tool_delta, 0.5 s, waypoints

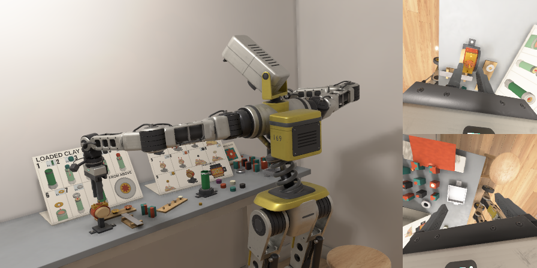R 408 450 1994, 0 100 0, 89 0 -46, 110. L -434 505 1462, 0 100 0, -59 -1 80, 31. Base. Camera 645, -2 20 98, 100 8 0

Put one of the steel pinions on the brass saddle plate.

R500500500 L445502476500500503497 B500500500
